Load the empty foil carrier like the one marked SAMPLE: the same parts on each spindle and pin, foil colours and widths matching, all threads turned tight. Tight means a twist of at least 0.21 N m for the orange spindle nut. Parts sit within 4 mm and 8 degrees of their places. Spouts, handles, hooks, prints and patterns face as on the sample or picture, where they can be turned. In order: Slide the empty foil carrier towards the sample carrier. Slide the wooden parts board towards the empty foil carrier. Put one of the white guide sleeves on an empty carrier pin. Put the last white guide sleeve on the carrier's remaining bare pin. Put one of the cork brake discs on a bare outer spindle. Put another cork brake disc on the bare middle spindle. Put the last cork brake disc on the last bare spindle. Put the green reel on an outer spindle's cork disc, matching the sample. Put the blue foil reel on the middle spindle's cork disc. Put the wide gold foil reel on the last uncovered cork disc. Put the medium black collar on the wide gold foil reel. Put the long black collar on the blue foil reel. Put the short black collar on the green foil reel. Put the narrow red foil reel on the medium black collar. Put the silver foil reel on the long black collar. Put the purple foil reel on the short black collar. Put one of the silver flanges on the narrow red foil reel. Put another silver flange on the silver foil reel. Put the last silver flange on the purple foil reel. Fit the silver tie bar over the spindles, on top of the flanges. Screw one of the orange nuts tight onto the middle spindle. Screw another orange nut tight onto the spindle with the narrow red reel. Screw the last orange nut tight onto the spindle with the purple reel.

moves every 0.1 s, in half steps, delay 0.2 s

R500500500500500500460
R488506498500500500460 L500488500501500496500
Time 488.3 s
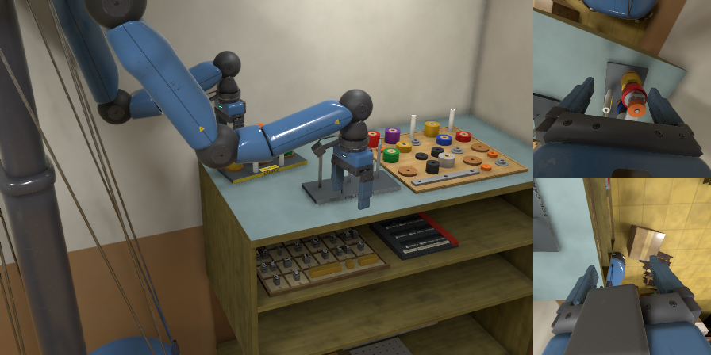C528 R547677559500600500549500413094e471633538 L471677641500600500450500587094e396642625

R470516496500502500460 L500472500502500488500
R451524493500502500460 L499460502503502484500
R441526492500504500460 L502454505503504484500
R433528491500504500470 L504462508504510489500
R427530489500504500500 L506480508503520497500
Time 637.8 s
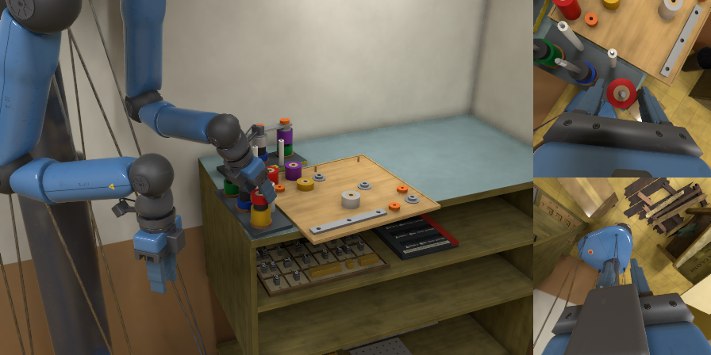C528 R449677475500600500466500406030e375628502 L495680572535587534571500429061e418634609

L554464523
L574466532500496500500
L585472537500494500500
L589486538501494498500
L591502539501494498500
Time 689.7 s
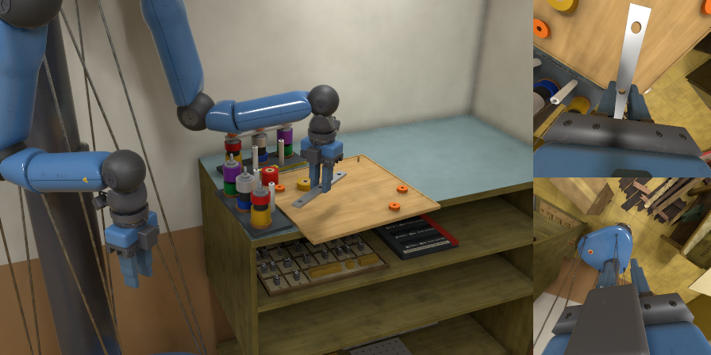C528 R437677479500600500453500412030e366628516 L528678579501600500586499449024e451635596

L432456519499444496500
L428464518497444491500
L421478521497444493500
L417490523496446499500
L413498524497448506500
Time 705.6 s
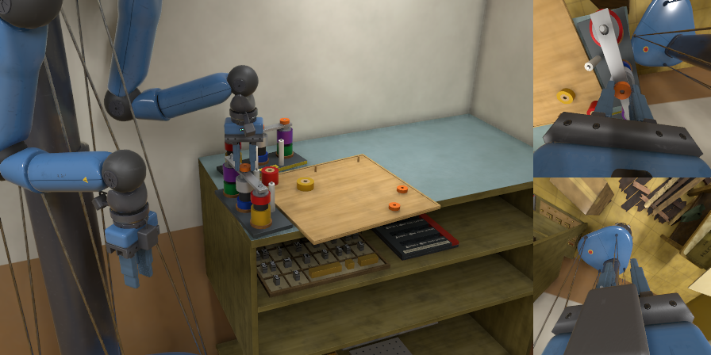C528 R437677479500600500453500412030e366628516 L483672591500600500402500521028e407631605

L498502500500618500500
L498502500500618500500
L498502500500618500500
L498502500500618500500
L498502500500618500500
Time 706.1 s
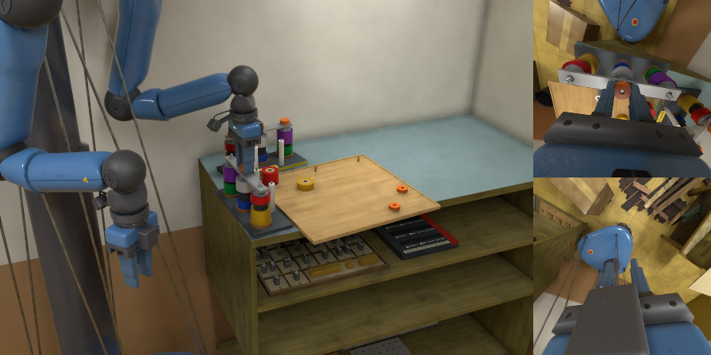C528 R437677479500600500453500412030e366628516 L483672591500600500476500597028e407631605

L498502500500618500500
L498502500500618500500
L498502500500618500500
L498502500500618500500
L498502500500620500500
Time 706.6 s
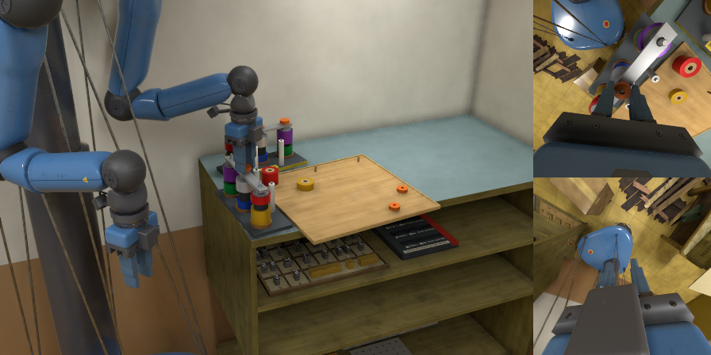C528 R437677479500600500453500412030e366628516 L483673591500600500576500565028e407631605

L498502500500620500500
L498502502500618500500
L498502502500618500500
L498502500500618500500
L498502500500618502500
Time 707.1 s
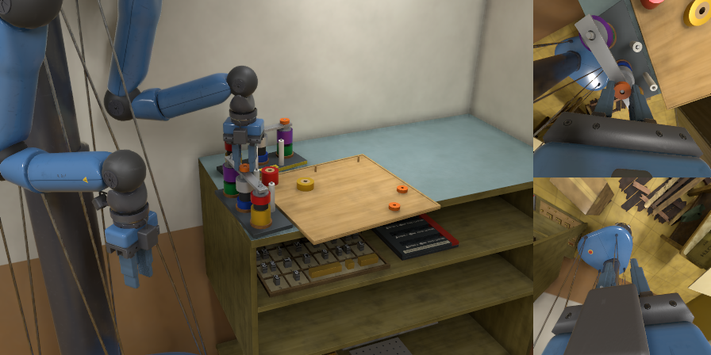C528 R437677479500600500453500412030e366628516 L483673591500600500591500459028e406631605

L498502500500618502500
L500502500500610500510
L500502500500570500500
L500502500500528500500
hold
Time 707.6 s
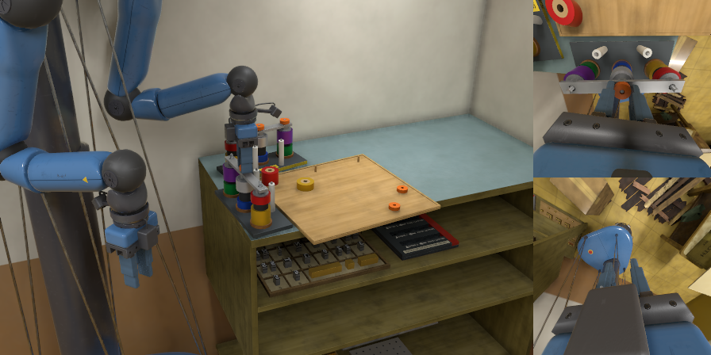C528 R437677479500600500453500412030e366628516 L483673591500600500511500401028e406631605

hold
hold
hold
hold
L498500500500450500500
L500500500500400500500
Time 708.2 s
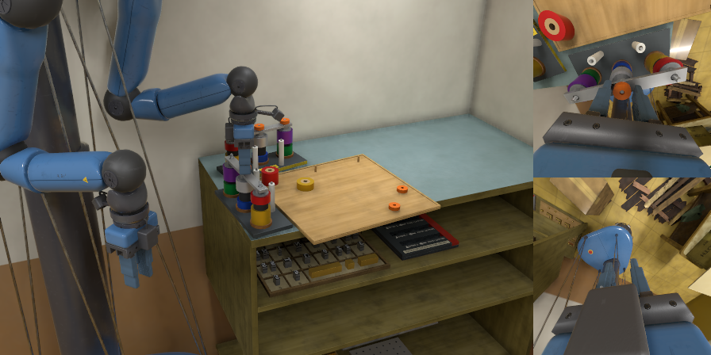C528 R437677479500600500453500412030e366628516 L483673591500600500505500400038e406631605

L500498500500384500500
L500498500500382500500
L500500500500382500500
L500500500500382500500
L500500500500382500500
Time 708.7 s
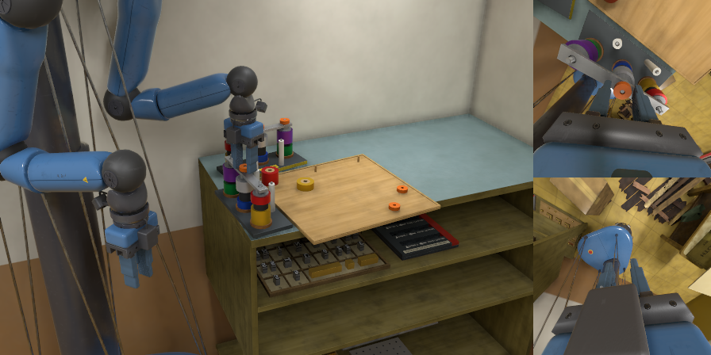C528 R437677479500600500453500412030e366628516 L483673591500600500588500453038e406631605

L500500500500382500500
L500500500500382500500
L500500500500382500500
L500500500500382500500
L500498500500382500500
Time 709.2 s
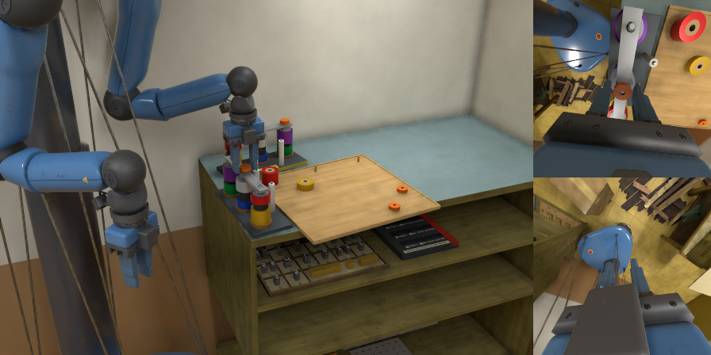C528 R437677479500600500453500412030e366628516 L483673591500600500581500559038e406631606

L500498500500382500500
L500500500498382500500
L500500500498382500500
L498500502500382500500
L500500500500382500500
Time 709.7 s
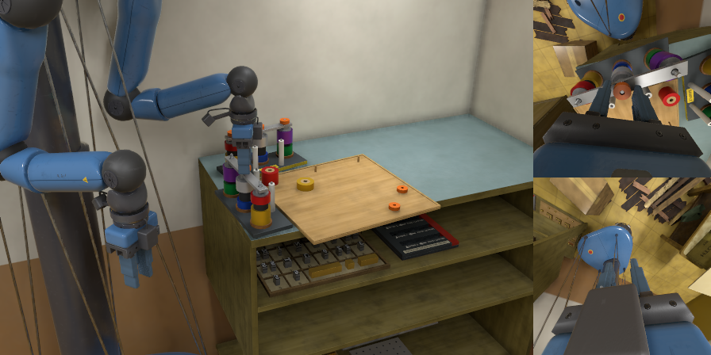C528 R437677479500600500453500412030e366628516 L483673591500600500483500599038e406631605

L500500500500382500500
L500498500500382500500
L500498500500382500500
L500500500500382500500
L500500500500382500500
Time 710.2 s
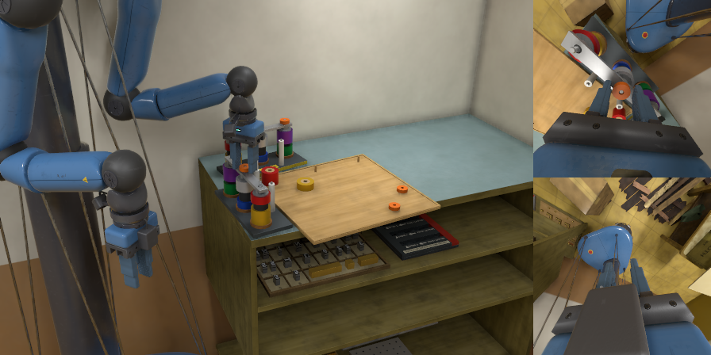C528 R437677479500600500453500412030e366628516 L483673591500600500404500528038e406631605

L500500500500382500500
L500500500500382500500
L500500500500382500500
L500500500500390500480
L498500500500428500500
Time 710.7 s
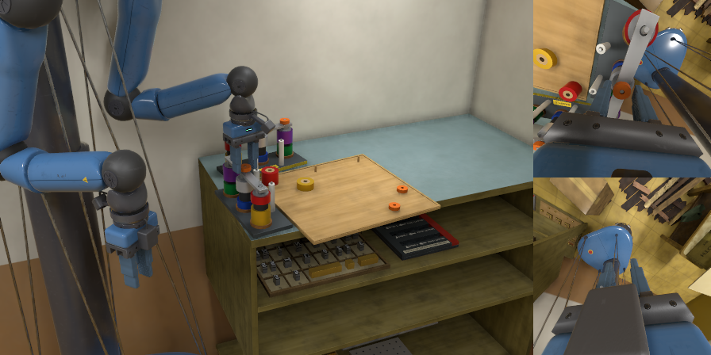C528 R437677479500600500453500412030e366628516 L483673591500600500432500426038e407631605

L498498500500472500500
L500498500
hold
hold
hold
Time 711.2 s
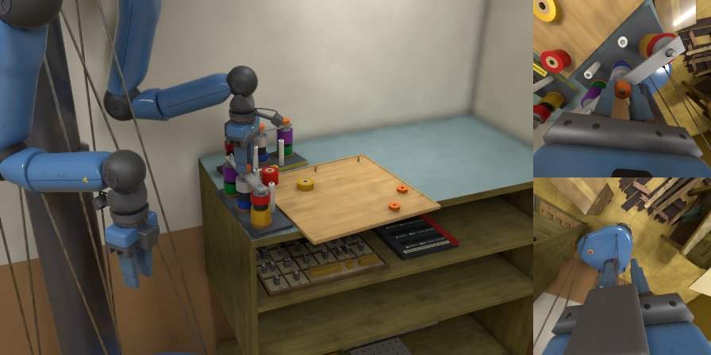C528 R437677479500600500453500412030e366628516 L483673591500600500460500408028e406631605

hold
L500500500500550500500
L500500500500598500500
L500500500500616500500
L500500498498618500500
L500500498498618500500
L498500498500618500500
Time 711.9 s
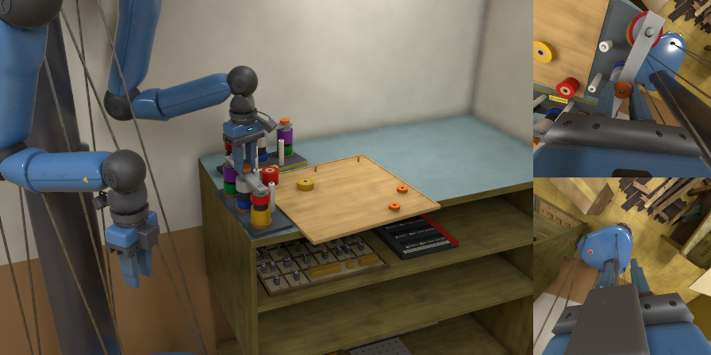C528 R437677479500600500453500412030e366628516 L483673591500600500410500456028e406631605

L498502498500618500500
L498502498500618500500
L496502497500620500500
L496502497500618502500
L496502497500618502500
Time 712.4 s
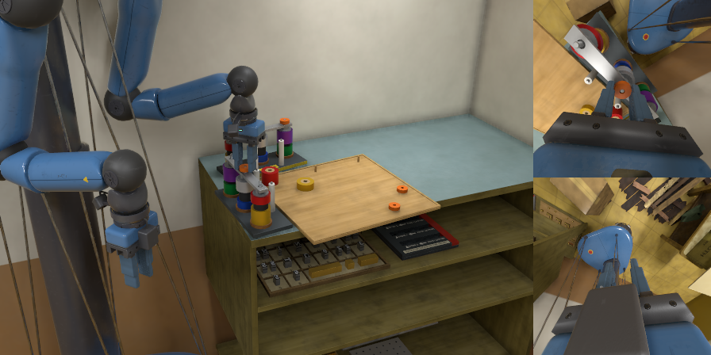C528 R437677479500600500453500412030e366628516 L484673591500600500421500561028e406631605

L496502499500618502500
L496502499500618502500
L496502499500620502500
L496502499500618500500
L496502501500618500500
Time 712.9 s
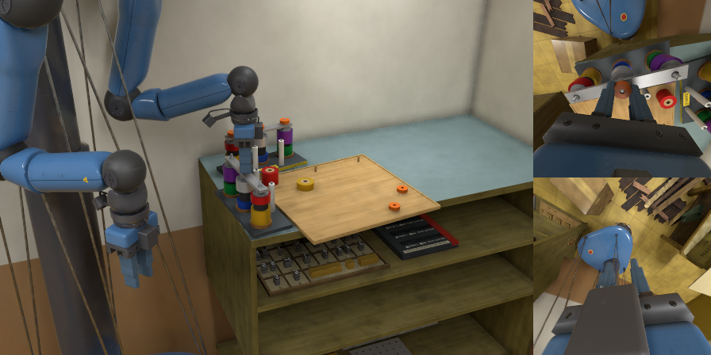C528 R437677479500600500453500412030e366628516 L484673591500600500520500598028e407631605

L496502501500618500500
L496502501502618500500
L498502502502618500500
L498502502500618500500
L498502502500618500500
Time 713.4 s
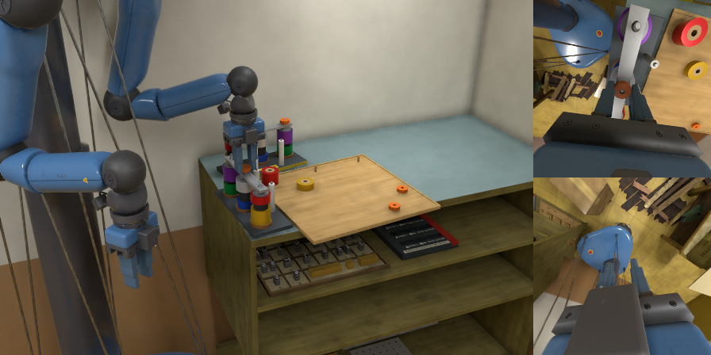C528 R437677479500600500453500412030e366628516 L483673591500600500597500525028e406631605

L500502502502618500500
L500502502500618500500
L500502502500618500500
L500502502500620500500
L502502502500612500510
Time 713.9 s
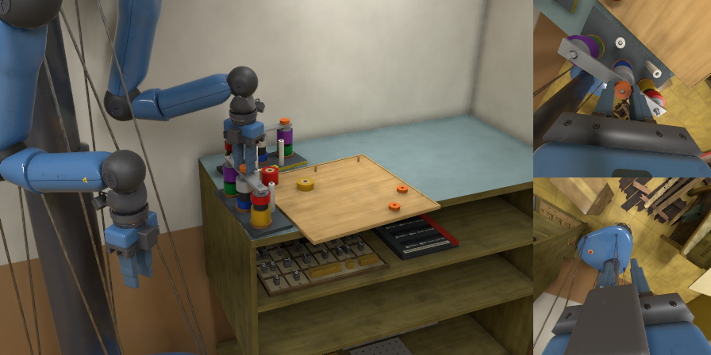C528 R436677479500600500453500412030e366628516 L483673591500600500565500424028e407631605

L502502500500570500500
L502502500500528498500
hold
L502502500500500500500
hold
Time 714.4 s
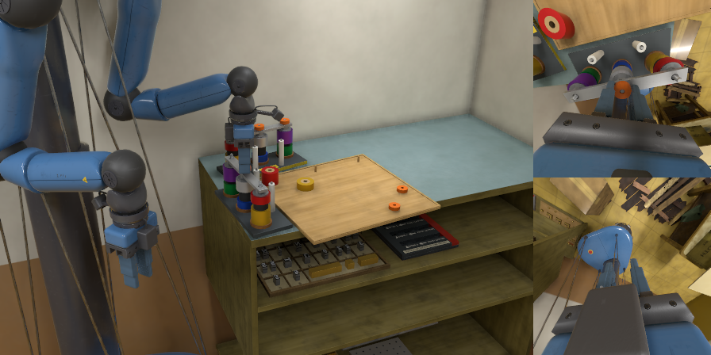C528 R436677479500600500453500412030e366628516 L483673591500600500504500400036e406631605

hold
hold
hold
L500498500500450500500
L500500500500400500500
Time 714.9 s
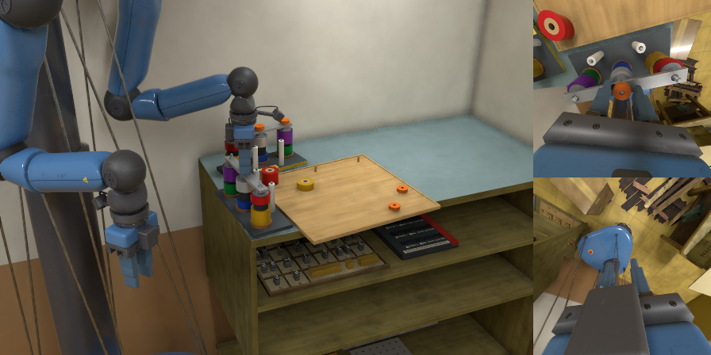C528 R437677479500600500453500412030e366628516 L483673591500600500505500400038e407631605

L500500500500384500500
L498500500500384500500
L500500500500382500500
L500500500500382500500
L500498500500382500500
